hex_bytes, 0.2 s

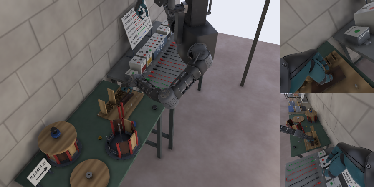R -25 937 1735, 44 88 -17, -88 38 -29, 13, tips 15 27 125, 15 66 126, 6 43 74, -10 40 66. L -178 1373 1385, -1 100 1, 83 1 -55, 10, tips 15 -29 124, 15 -64 125, 6 -44 74, -10 -40 66. Base. Camera 1434, -4 71 70, 100 6 0

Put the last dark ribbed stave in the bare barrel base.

800800800800800800DDC800800800800800800800800800800800800801801827800800800E48800800800800800800800800800800800800800800800
